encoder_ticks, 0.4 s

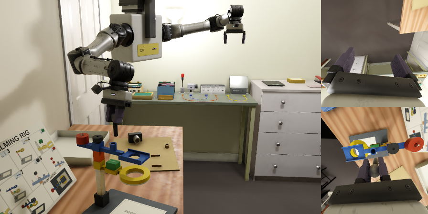R joints 45 68 -40 66 55 -84 71, 497 -710 368, 6 -32 -95, -98 -18 0, 22. L joints 103 53 -87 101 -79 97 -26, 522 280 592, 4 -7 -100, -97 -25 -2, 94. Torso joints 736. Base. Camera 1199 -1383 691, -57 77 -28, 81 59 0
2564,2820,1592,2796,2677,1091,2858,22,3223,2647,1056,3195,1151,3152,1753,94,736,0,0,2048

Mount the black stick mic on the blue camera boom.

2608,2786,1590,2690,2647,1112,2793,15,3222,2647,1056,3195,1151,3152,1753,94,736,0,0,2048
